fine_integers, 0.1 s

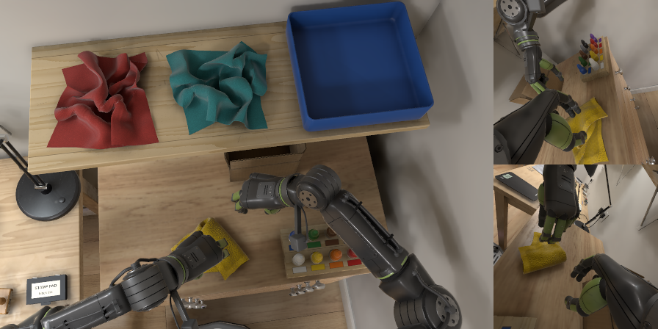R 480 -224 100, 1 0 -100, 39 92 0, 36, tips 15 21 124, 24 72 125, 7 72 125, -10 40 66, -21 39 59. L 391 -95 93, 7 0 -100, -41 91 -3, 35, tips 15 -22 125, 24 -72 125, 6 -71 126, -10 -40 66, -22 -39 60. Base. Camera 277 -144 1044, 31 -8 -95, -22 -98 1
47991,-22352,9950,6201,30742,-23,3631,1468,2109,12437,2367,7246,12545,660,7234,12520,-987,4050,6617,-2135,3939,5911,39061,-9524,9326,-6519,30062,-256,3457,1497,-2186,12458,2373,-7162,12540,625,-7123,12562,-977,-4009,6585,-2157,-3869,5970,0,0,0

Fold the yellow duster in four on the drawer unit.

47999,-22385,9936,6205,30742,-27,3608,1479,2120,12439,2362,7289,12538,663,7216,12514,-990,4056,6619,-2111,3932,5913,38655,-7894,9683,-8557,29864,-215,3481,1491,-2195,12459,2373,-7155,12542,624,-7192,12574,-985,-4037,6560,-2136,-3866,5975,0,2,-2
